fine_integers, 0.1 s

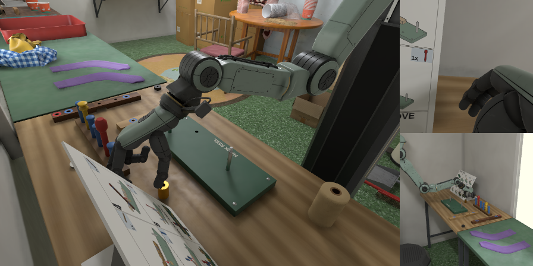R 774 5 68, 14 29 -95, 94 -35 3, 44, tips 20 24 148, 31 88 150, 8 88 150, -14 48 80. Base. Camera 853 345 448, -43 -68 -59, -86 50 5
77424,463,6798,-24226,-16859,-4285,4442,1951,2434,14833,3115,8768,15008,809,8804,14972,-1357,4841,8009,0,0,0

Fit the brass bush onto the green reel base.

77162,365,7053,-24476,-16558,-4337,4455,1960,2451,14870,3121,8785,15011,805,8765,14978,-1358,4910,7962,1,0,0
